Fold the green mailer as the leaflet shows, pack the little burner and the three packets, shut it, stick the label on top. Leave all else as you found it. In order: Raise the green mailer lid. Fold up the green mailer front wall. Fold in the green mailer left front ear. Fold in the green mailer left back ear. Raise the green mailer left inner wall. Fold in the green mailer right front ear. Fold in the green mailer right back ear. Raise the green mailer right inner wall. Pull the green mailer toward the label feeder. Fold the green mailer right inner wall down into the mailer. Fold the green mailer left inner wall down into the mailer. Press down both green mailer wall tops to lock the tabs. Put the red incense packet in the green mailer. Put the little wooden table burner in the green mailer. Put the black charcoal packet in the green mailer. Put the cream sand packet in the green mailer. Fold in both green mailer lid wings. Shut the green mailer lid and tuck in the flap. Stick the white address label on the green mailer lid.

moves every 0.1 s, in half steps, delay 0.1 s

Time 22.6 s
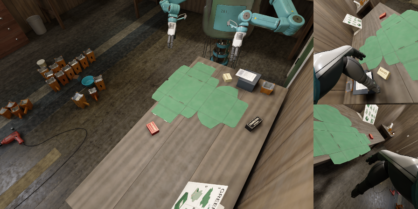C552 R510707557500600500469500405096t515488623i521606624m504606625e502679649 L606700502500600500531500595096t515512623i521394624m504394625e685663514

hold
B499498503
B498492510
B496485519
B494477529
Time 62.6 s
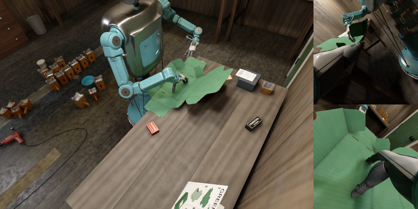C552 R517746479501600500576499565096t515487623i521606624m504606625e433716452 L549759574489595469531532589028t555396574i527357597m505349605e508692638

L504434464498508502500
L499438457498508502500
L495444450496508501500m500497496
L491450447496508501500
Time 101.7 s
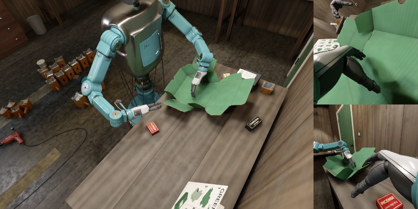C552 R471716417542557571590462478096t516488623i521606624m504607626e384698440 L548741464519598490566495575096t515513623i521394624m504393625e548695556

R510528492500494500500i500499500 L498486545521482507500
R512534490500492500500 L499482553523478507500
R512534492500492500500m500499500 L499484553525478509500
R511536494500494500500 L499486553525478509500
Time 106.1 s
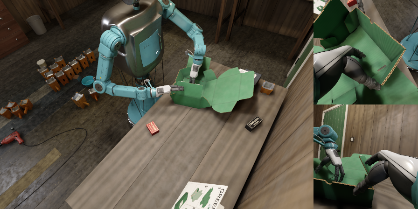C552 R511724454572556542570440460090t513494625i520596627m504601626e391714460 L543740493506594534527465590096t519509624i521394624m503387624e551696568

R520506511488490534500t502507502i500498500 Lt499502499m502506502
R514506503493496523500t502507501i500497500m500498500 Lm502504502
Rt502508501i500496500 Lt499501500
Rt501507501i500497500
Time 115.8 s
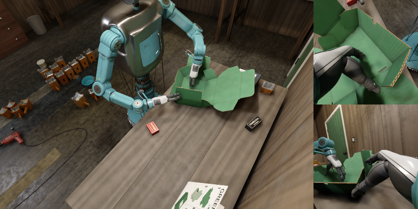C552 R502725441560542568579454460096t515489623i521602625m504605626e393712455 L543740494506593535527464589096t515513623i521394624m504393625e551696568

R504480444496466509500i500501500 L516468510508488500500
R498490442495470505500 L523462524504484501500m500501500
R492500445493478503500 L520472541504482501500m499503500
R493504466495488503500 L502488546502480500500
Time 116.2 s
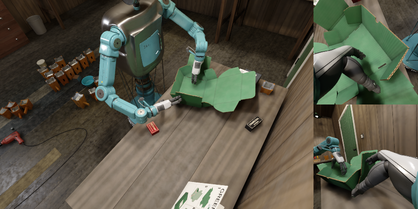C552 R501722428539548579589458482096t515489623i521603625m504605626e405706436 L546734499502592539517461591096t515513623i521394624m505392625e553694572

L482500537500480500500
L469516512500484500500
L467528484502490500500
L475534464
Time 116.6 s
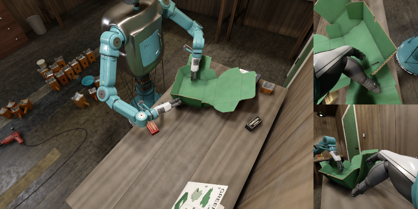C552 R500722427537549579589458484096t515489623i521603625m504605626e406705435 L542736503498592539507461592096t515513623i521394624m504393625e552696576

L485534458
R500500500 L493524468
L494518480
L496516489t500499500m500491499
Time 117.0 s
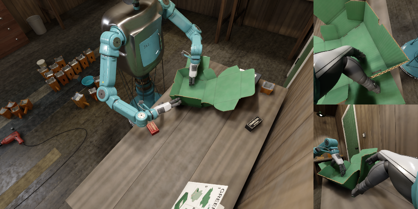C552 R500722427537549579589458484096t515489623i521603625m504605626e406705435 L539741495497592539505461592096t515513623i521396624m504403626e549698569

Li500499500m501487499
Lm501485499
Li500497499m501483498
Lm501482498
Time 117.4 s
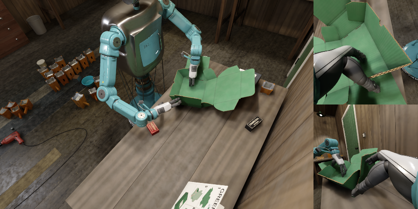C552 R500722427537549579589458484096t515489623i521603625m504605626e406705435 L539741494498593537505463593096t515512623i521395624m504402625e549699568

Lm501480498
Lm501480497
Lm501479497
R503502497 Lm501479496
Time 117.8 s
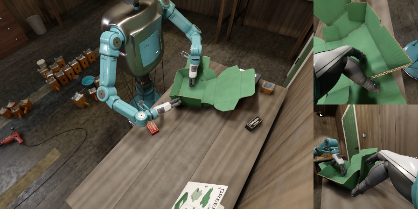C552 R500722427537549579589458484096t515489623i521603625m504605626e406705435 L539741494498593537505463593096t515512623i521394624m504398625e549699569

Li500501500
Lm502481497
hold
Lm502485498
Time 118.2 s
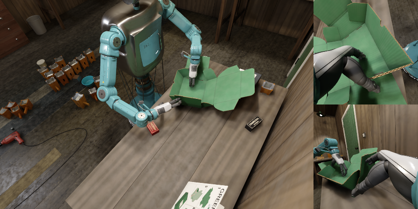C552 R500722427537549579589458484096t515489623i521603625m504605626e407705435 L539740494498593536505464593096t515512623i521395624m503391624e549699569

Lm503487498
Lm503490498
Lm503493499
Lm503496500
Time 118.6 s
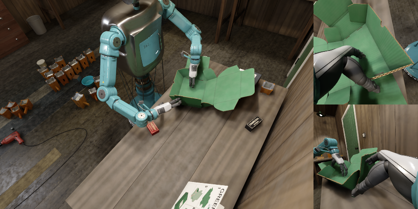C552 R500722427537549579589458484096t515489623i521603625m504605626e407705435 L539740493498594535505465594096t515512623i521395624m504383623e549699569

Lm503500501
R500500500 Lm502503501
Lm502505502
Lm502507503
Lm502509503
Lm501511504
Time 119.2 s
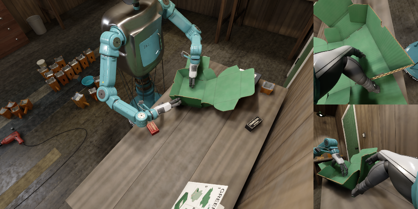C552 R500722427537549579589458484096t515489623i521603625m504605626e406705435 L539740493498594534505466594096t515513623i521395624m504383623e549699569

Lt501499500m501513504
Lt501498500m501515504
L499518514512500503500t501497501m502516504
Lt500499501m501516504
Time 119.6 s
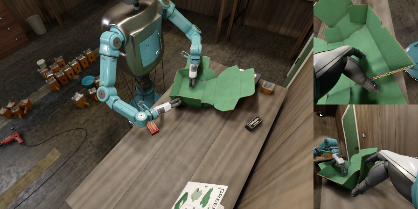C552 R500722427537549579589458484096t515489623i521603625m504605626e406705435 L539740493498594534505466594096t515512623i521395624m504386623e549699569

Lm501512503
L500516510m500508502
Lt500501500
Lm500500501
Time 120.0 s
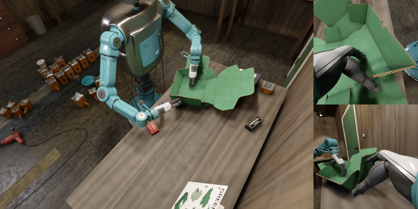C552 R500722427537549579589458484096t515489623i521603625m504605626e406705435 L539741493498593536505465593096t515511623i521395624m505402626e549699569

Lm500496501
Lm499493501
Lm499491500
Lm499489500
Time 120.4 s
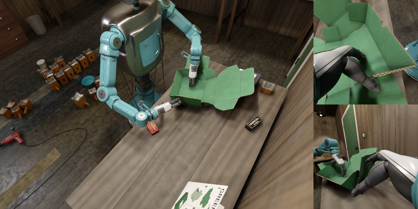C552 R500722427537549579589458484096t515489623i521603625m504605626e406705435 L538741493498593536505464593096t515512623i521395624m505404627e549699569

Lm499487499
Lm499485499
Lm499483498
Lm500482498
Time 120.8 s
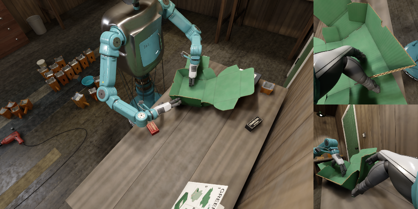C552 R500722427537549579589458484096t515489623i521603625m504605626e406705435 L538741494498593537505464593096t515512623i521395624m504403626e549699569

Lm500481497
Lm499479497
Lm499478496
Lm499477496
Lm499475495
Lm499474495
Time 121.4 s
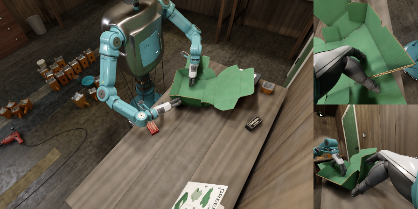C552 R500722427537549579589458484096t515489623i521603625m504605626e406705435 L538741494498593537505463593096t515512623i521395624m504401626e549699569

Lm499473494
Lm499472493
Lm499471493
Lm499471492
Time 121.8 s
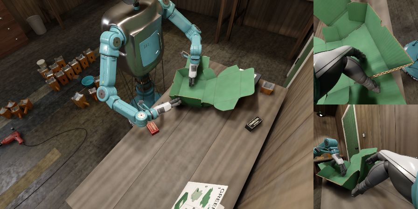C552 R500722427537549579589458484096t515489623i521603625m504605626e406705435 L538741494498593537505463593096t515512623i521395624m504398625e549699569

Lm499473493
hold
Lm500484495
Lm501490497
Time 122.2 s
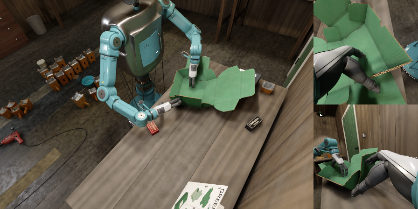C552 R500722427537549579589458484096t515489623i521603625m504605626e406705435 L539740494498594535505465594096t515512623i521395624m503378621e549699569

Lm501496499
hold
Lm501501502
R508498508502502498500 Lm501504503
R518496522502506498500 Lm501507504
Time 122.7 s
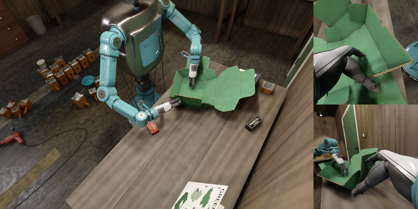C552 R501722428538548579589458483096t515489623i521603625m504605626e406705435 L539740493498594534505466594096t515513623i521395624m503377621e549699570

R519498533504512499500 Lm501512504
R515502536506518499500 Lm501515505
R506508538507522497500 Lm501516506
R499512541505526497500i500502499 Lm501519506
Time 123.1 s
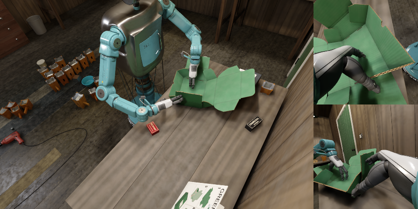C552 R504722435548545576586458471096t515489623i521603625m504605626e401709442 L539740493498594534505466594096t515512623i521395624m503380622e549699569

R500516539503528497500i500502499 Lm502522506
R502522535501528494500 Lm502523505
R508526528496526489500i500504499 Lm501521504
R514528521491526484500t500501500i500503499m500499500 Lm500516503
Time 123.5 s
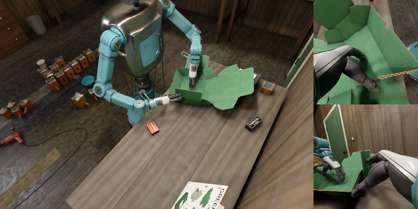C552 R505727442564542564576454454096t515489623i521602626m504605626e394713456 L538741493498594535505466594096t515512623i521395624m505396625e549699569

R525516509494520490500t500503501i500501500e511520541
R535504499500510502500t500510503i500493502m500495500 Lm500505501
R539492492503504505500t500511503i500492502m500495500 Lm500500501
R537486490500502500500t501512503i500492502m500495500 Li500502501m500495500
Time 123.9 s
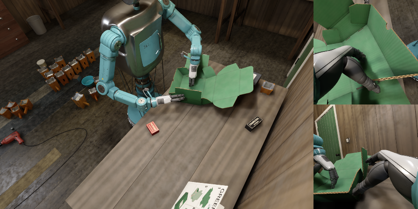C552 R511728442571541557570451448090t515494625i521598627m504601626e398716459 L538741493498593537505464593096t515512623i521395624m505407627e549699569

R531484497492500492500t501514502i500493501m500496500 Lm500492500
R526482502481494484500t500506501i500499500m500499500 Li500501501m500490500
R517484508477486485500t501500500i500504499m500502500 Li500499500m500487499
R513488515475480491500 Li501500500m500485499
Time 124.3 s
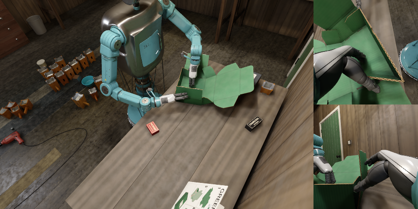C552 R516725442573541555567442454082t513499626i520593627m504598626e402717459 L539741494498593537505463593096t515512623i521395624m504406627e549699569

R512492519477476501500 Lt501500500i501500500m500483499
R516498522477474511500t502501501 Li501500500m500482498
R518502522479476520500t502503501i501499500m500499500 Li499500500m501480497
R518504520480482526500t502505501 Li499500500m501478497
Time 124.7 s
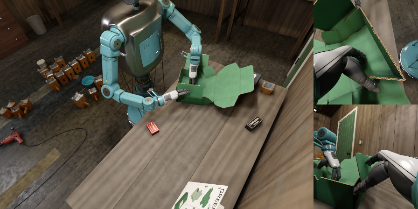C552 R518724445561553559575438477090t513494625i520597627m504600626e406716452 L539741494498593537505463593096t515512623i522394624m504404626e549699569

R518508520481486529500 Lm501476496
R518510518481490529500 Lm501474496
R513510513487494522500t503505502 Lm501473495
Rt503504502i500501500m500501500 Lm501473494
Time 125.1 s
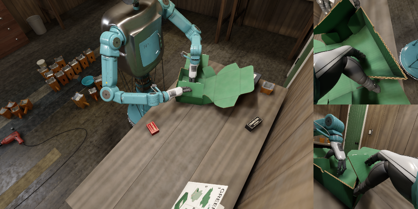C552 R520725448543571555588452493091t512492624i521596627m504600626e409709439 L539741494498593537505463593096t516512623i521394624m504400626e549699569

Rt503504501 Lm501474494
Rt503506502 Lm501475494
Rt504508502i499497500m500499500
Lt500499500
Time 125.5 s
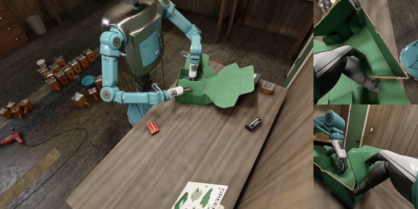C552 R520725448541573554589454494093t512491624i521598626m504600626e410708437 L539740494498593536505464593096t516512623i521394624m504391624e549699569

hold
Rt503506502i500499500 Lt500499500m501484496
Rt503505502m500501500 Lt499500500m501487497
Rt503503501i500501500 Lt500501500m501490498
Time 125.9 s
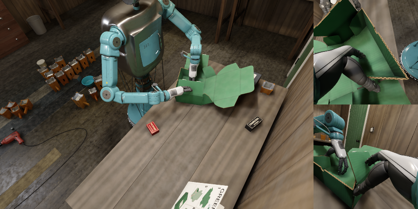C552 R520725448541573554589454494092t512492624i521598626m504599626e410708437 L539740494498594535505465594096t515511623i521394624m505384623e549699569

Lt500501500m500492499
Rm500501500 Lm500495500
Lm500498500
Rt504502501 Lm500500501
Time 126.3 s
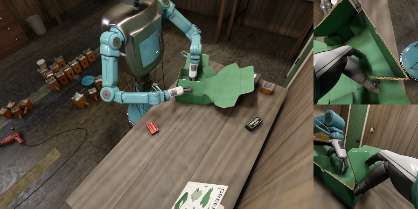C552 R520725448541573554589454494093t512492624i521598626m504601626e410708437 L539740493498594534505466594096t515513623i521394624m504383623e549699569

Lm500502501
Rt503503501 Lt500499500m500504502
Rt503505502i500499500 Lm500506502
Rt503508502i500498501m500499500 Lt500499500m500507503
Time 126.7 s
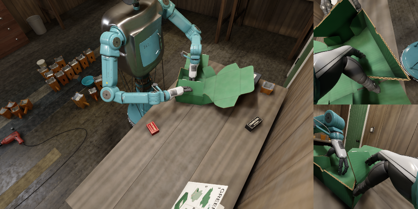C552 R520725448541573554589454494094t512491624i521598626m504601626e410708437 L538740493498594534505466594096t515512623i521394624m504385623e549699569

Rt503507502 Lt500499500m500509503
Rt503507502i500497501 Lm501510503
Rm500499500 Lt500499500m501511503
Lt500498501m501512504
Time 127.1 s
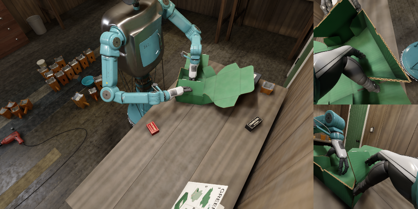C552 R520725448541573555589454494091t513493624i521598626m504600626e410708437 L539741493498594534505466594096t515511623i521394624m504387623e549699569

Ri500498500 Lt500498501m501512504
Lt500497501m501512504
Rt501505501 Lm501512503
Rt501503501i500501500 Lt500499500m501512503
